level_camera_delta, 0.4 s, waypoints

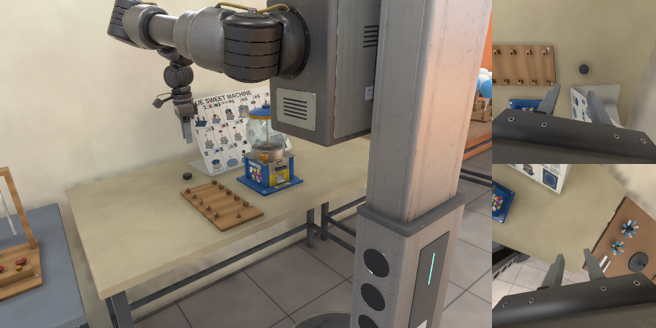R 365 115 1280, -3 98 20, 24 -19 95, 37. L -225 328 1091, 0 100 0, -35 0 94, 50. Base. Camera 497, -2 37 93, 100 7 0

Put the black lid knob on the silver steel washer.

R500500500 L463589510500445500500
